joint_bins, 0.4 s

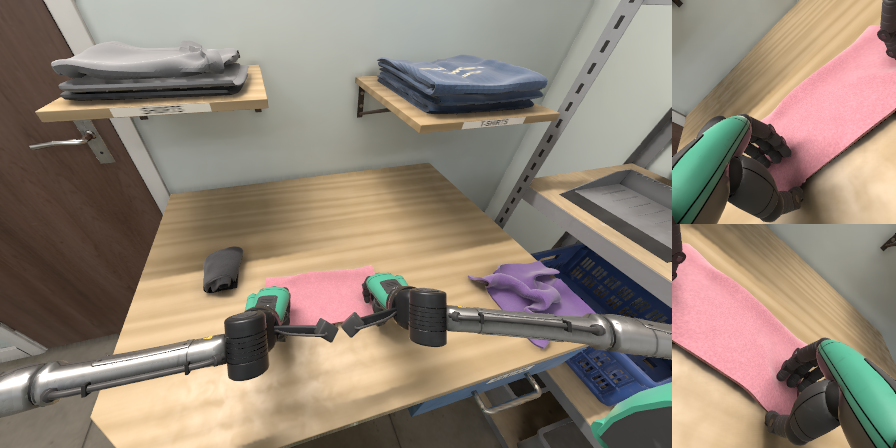R joints 41 65 -73 133 10 -68 78, 399 -171 818, 10 -1 -100, 100 1 9, 37, tips 15 21 124, 21 72 125, 4 73 125, -13 74 121, -28 76 109. L joints 63 38 -93 123 13 -79 86, 406 25 819, 9 -1 -100, -99 12 -9, 37, tips 15 -21 124, 21 -73 125, 4 -73 125, -12 -74 122, -28 -76 109. Torso joints 268. Base. Head -12 36. Camera 129 -18 1329, 73 -17 -66, -21 -98 2

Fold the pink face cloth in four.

127 127 128 126 127 129 128 97 128 129 128 128 128 128 128 126 128 128 127 128 128 126 128 127 127 128 126 127 129 128 96 128 127 128 128 129 128 128 129 128 128 129 128 128 129 128 128 128 128 128 128 128
